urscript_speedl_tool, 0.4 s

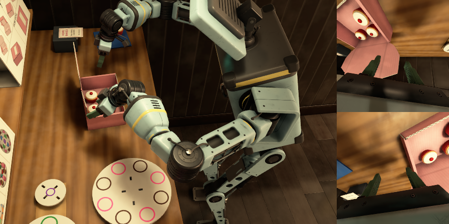R -223 1073 1254, -28 96 -1, 4 0 -100, 70. L -196 1014 906, -65 73 23, -33 0 -94, 66. Base. Camera 2092, 5 74 67, 100 -7 0

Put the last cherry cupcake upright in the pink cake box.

speedl(in_tool([0.037, -0.233, -0.009, 0.10, -0.01, 0.39]), a=5) # right
rq_move(93) # right
speedl(in_tool([0.000, 0.000, 0.000, 0.00, 0.00, 0.00]), a=5) # left
rq_move(102) # left
set_base([0.000, 0.000, 0.000])
